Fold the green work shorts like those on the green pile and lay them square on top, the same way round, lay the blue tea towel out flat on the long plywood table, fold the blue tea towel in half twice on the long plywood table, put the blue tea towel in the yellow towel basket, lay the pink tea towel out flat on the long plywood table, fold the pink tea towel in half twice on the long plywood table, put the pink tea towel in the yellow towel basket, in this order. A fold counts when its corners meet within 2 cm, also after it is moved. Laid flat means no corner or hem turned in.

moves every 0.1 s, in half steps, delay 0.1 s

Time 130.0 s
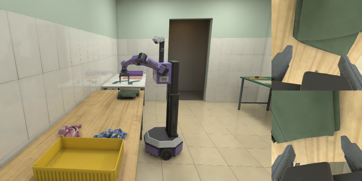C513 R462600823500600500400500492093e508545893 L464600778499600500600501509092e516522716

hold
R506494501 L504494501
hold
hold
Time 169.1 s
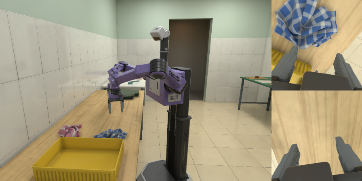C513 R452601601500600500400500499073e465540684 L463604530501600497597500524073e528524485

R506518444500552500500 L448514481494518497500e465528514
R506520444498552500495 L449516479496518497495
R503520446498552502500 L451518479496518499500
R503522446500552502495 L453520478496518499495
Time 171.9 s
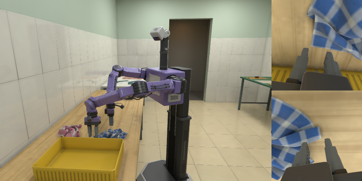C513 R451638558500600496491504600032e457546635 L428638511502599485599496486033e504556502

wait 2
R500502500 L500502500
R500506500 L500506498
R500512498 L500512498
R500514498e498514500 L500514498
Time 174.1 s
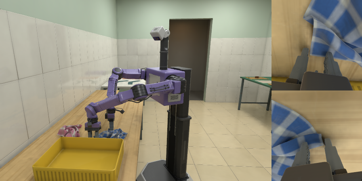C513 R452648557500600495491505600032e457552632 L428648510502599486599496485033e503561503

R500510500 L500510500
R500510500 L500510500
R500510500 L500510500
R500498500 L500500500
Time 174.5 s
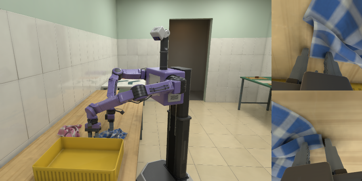C513 R452649557500600495491505600032e457553632 L428649510502599485599496485033e503562504

hold
hold
hold
hold
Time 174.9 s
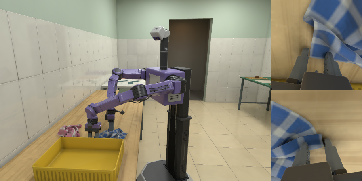C513 R452649557500600495491505600032e457552632 L428649510502599486599496485033e503562504

hold
hold
R500502500 L500502500
L500504500
R500506500
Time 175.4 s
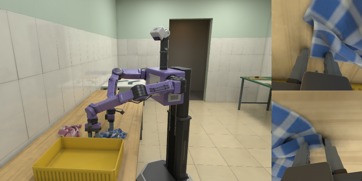C513 R452649557500600495491505600032e457552632 L428649510502599485599496485033e503562504

R500506500500500500496 L500504500500500500495
R500506498 L502506498
R501506496500500498495 L504506499500500498496
R501506494 L506506499
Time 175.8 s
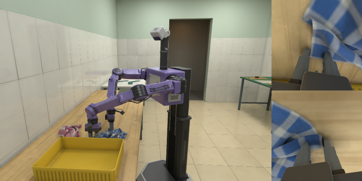C513 R452649556500600495491505599025e457553632 L428649510502599486599496485024e503562504

R499506494502500498494 L507506497500500500494
R499506494 L507506497
R499506494502500500495 L507506497500500500497
R501504492 L507506497
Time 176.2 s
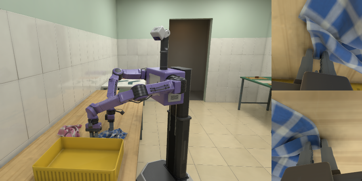C513 R452649555500600495491505600016e457553631 L429649510502599486599496485015e503561503

R501504494500500500495 L506506499500500500496
R501504492 L506506499
R501504494500500498497 L506506499500500500497
R501504492 L509506497
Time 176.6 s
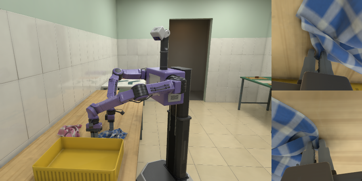C513 R452649555500600495491505599008e458553630 L430649510502599485599496485007e504560502

R499504492500500498497 L507506497500500498497
R499506492 L509506497
R499506492500502500500
R499504494 L506506499
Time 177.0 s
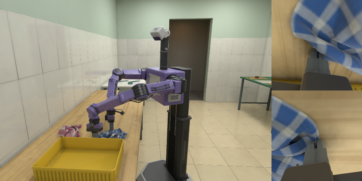C513 R452649554500600495491505599003e458553629 L431649510502599486599496485002e504560501

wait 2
L502508498
hold
R500506498 L502506498
hold
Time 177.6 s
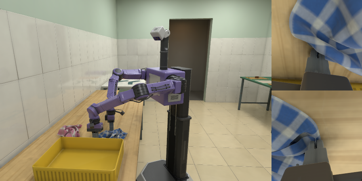C513 R452649553500600495492505600003e458553629 L432649510502599486599496485002e505560500

hold
hold
R500504498
L500508500
hold
hold
R498506498 L500506500
hold
hold
hold
hold
L500508498
R500504500
L500506500
R500506500
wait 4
L500508498
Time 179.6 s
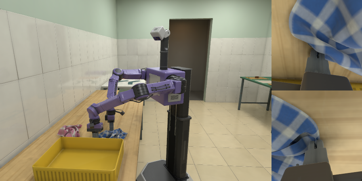C513 R452649553500600495492505600003e458553628 L432649510502599486599495485003e505560500

hold
L500506500
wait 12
L500508498
hold
L500506500
hold
hold
hold
hold
hold
hold
hold
hold
hold
L500508498
hold
hold
R498502500500498498500 L500504500
R498498498502496498500 L500502500
R498492498502492498500 L502494500
R500484498502490500500 L502486500
R500472498502486500500 L502474500
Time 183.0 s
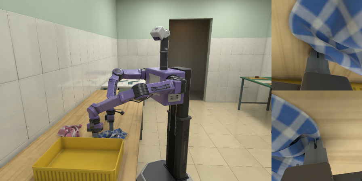C513 R452648553500600496490504599002e458553628 L432649510503599486599495485002e505559500

R502462500504482501500 L504462501
R500456500504478501500 L506456501
R500452500506476501500 L506452503
R500450500506472501500e501480504 L508450503502498500500
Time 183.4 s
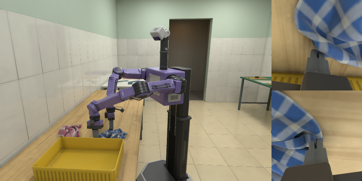C513 R452642553500600498478502598002e458549629 L432642510502599486599495485002e506555498

R500450502504468499500e499486506 L508448503
R499448504502460500500e498484512 L510448504504496501500
R499448506502454500500e497486518 L511448506504494501500
R499448508500450500500e496486522 L513448508506492501500
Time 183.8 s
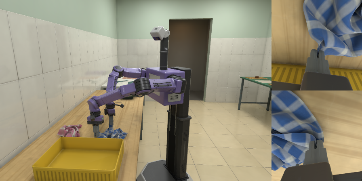C513 R452635553500600500463500593002e458547630 L433635510502599487599496486002e507550497

R498446510500448500500e496486524 L515448509506492501500
R496446513500448500500e496486526 L517446509508490501500
R495446515500448500500e496488526 L519446509508490501500
R495446517500448500500 L521446510506490501500
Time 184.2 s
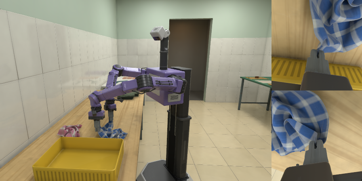C513 R451627555500600500439500579002e458545633 L436627512502600490600497491002e510545494

R496446522500448500500 L523444510506492501500
R496444524500448500500 L523444510506492501500e526472478
R493444527500448500500 L524444512508492501500
R493444527500448500500 L526444513508492501500
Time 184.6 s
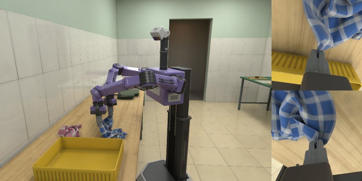C513 R450617558500600500417500556002e457542640 L439617513501600494600499496002e515539489

R493446529500448500500e498492536 L528444513506492501500
R493446531500450500500e498492536 L528446513506492501500
R493448531502452500500e498496534 L528448513506492501500
R493454529502458500500e501490531 L526454513506492501500
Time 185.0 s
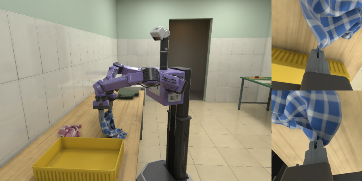C513 R449610562500600500406500534002e457540644 L443610515500600497600500500002e518535487

R494462525502464500500e500496524 L523462510
R495472519500474498500e501494520 L515472507504496501500
R498480512500482498500e500498512 L511482504
L506488503
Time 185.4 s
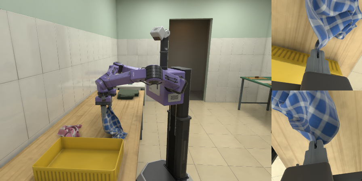C513 R448603566500600500401500515002e457539649 L447604516500600500600500503002e522531485

hold
R500498502
hold
L500500500500498500500
hold
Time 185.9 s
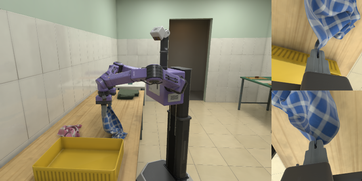C513 R448603567501600500401501513002e457539650 L447603517500600500600500503002e523530485

hold
hold
hold
hold
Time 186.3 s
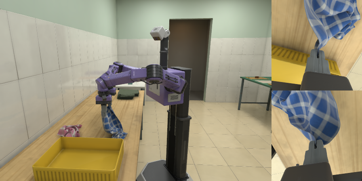C513 R448603567501600500401501513002e457539650 L447603517500600500600500504002e523530485

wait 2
R499494504500496502500 L506492503500498500500
R497484508499492504500 L513484508500496502500
R491464517499484506500 L524464516499490504500
R488446524499476508500 L536446524499484508500
R486426532498466510500 L546426530498478510500
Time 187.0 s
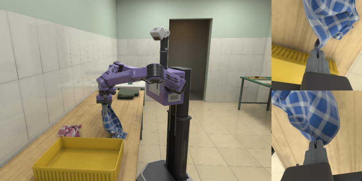C513 R447600568499600500400499508002e458537652 L449600518499600500600502507002e526527484

R485414538498460512500e511474542 L553414533498474510500e554446495
R487406538500458512500e513474545 L555406536498472510500e555444499
R489404539500456514500e515476545 L553402535496472511500e556444504
R492400537500456514500e515474543 L547400532496472511500
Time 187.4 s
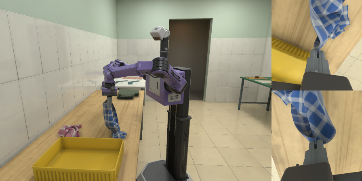C513 R446589573494600498401494491002e459534657 L456589522493600499598507518002e532521483

R496400538500458514500 L542398529496474511500
R500398536497470516500 L538398527496480513500
R502398535497482516500 L532398524495488515500
R506398534495492517500e528460535 L529398523495494517500
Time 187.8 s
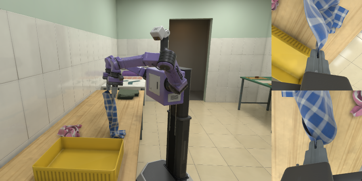C513 R444573579487599495406486470002e462530664 L462573527487599495594514532002e540512485

R511398532495498517500e529462533 L527396521495498517500
R513396531495500517500e531462532 L523396520495500517500
R515396529495500517500e532460528 L519396518493500517500
R518402525495500517500e532462524 L516402515493500515500
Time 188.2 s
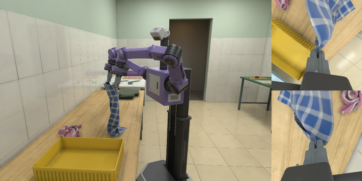C513 R446555584476597492409475467002e467522670 L467555531477597492591525533002e550504488

R519412521495500515500 L512412512493500515500
R515432517496500511500 L509432508
R512452512497500508500 L505452505497500508500
R507472507 L502472502
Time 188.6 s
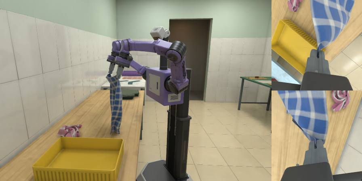C513 R449543587469595489411468468002e471518673 L469543533470595489589532532002e553501491

hold
hold
hold
hold
